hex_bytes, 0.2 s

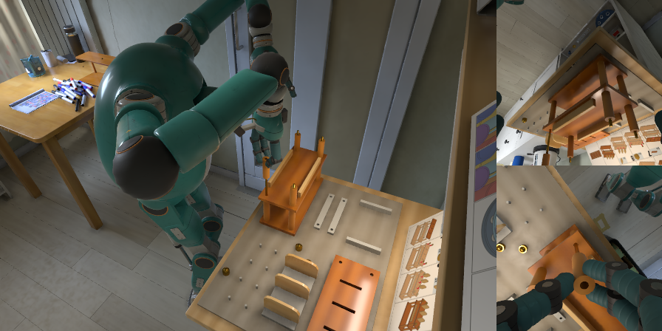R 21 505 596, -3 100 7, -45 -8 89, 6, tips 0 -11 145, 12 11 146, -12 12 146. L 43 503 900, 10 87 -49, 99 -3 16, 126, tips 0 75 145, 12 -74 147, -12 -74 147. Base. Camera 753, -3 66 75, 100 5 0

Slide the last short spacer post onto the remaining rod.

8037E4974800800800FFF800800800800800800800800800800800800800800800000800800800800800800800800800800800800
